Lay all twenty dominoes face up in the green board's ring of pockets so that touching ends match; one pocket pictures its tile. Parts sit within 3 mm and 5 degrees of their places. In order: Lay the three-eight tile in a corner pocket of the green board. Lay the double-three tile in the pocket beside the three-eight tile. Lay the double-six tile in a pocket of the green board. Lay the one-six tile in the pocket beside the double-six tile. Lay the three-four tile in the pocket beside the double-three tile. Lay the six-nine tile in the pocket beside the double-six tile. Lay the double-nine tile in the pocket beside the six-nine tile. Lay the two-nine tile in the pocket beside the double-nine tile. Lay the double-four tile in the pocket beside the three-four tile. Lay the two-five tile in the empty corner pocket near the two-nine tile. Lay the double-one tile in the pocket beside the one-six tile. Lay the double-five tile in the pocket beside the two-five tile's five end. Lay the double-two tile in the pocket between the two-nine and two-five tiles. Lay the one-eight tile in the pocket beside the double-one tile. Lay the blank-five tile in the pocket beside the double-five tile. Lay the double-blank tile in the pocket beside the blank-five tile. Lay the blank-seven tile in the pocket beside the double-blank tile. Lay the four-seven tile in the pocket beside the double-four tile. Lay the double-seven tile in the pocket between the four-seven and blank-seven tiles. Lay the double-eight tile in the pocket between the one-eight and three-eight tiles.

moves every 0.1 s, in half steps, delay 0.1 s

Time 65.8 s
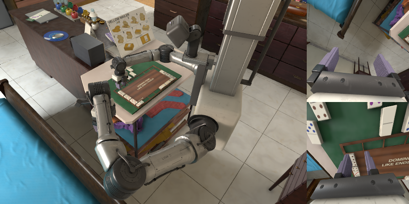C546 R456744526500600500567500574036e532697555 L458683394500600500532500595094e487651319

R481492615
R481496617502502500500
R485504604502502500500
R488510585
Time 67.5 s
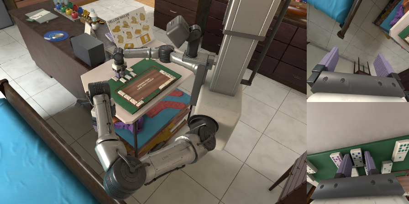C546 R451752559500600500568500573032e532699554 L458683394500600500532500595094e487651319

R500500500
hold
R500498500
R500486500
R502470502500498500500
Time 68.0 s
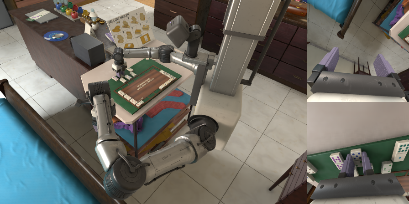C546 R451752559500600500568500573023e532699554 L458683394500600500532500595094e487651319

R514466507500488500500
R532470515500474500500e536480531
R562478527500454498500e562480547
R585484540500434498500
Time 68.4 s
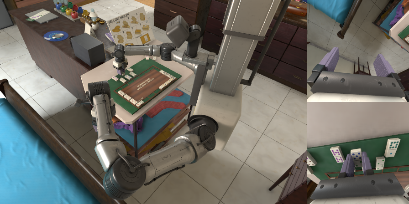C546 R454746561499600500561500579023e536696558 L458683394500600500532500595094e487651319

R603490546500420500500
R612492550500414500500
R614494552500412500500
R614498552500410498500
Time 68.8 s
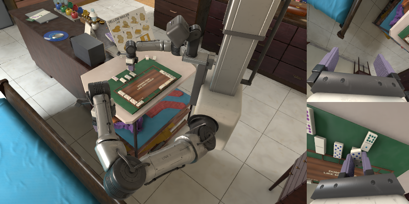C546 R474743570499600501511500599023e556694570 L458683394500600500532500595094e487651319

R614506552500410498500
R610510549500414498500
R593514540500426500500
R571516531500442500500
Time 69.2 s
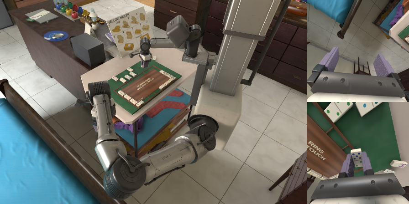C546 R498744581500600500449500586023e579692577 L458683394500600500532500595094e487651319

R544518521500464500500
R523514511500480500500
R509508504
hold
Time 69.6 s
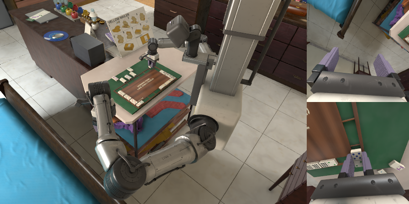C546 R509747586500600500425500566023e590692578 L458683394500600500531500595094e487651319

hold
hold
R498512500e498494500
R498522500
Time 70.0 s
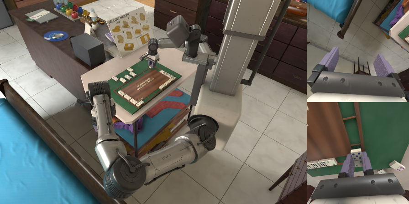C546 R509748586500600500425500566023e590692578 L458683394500600500532500595094e487651319

R498522500
R500518498
hold
hold
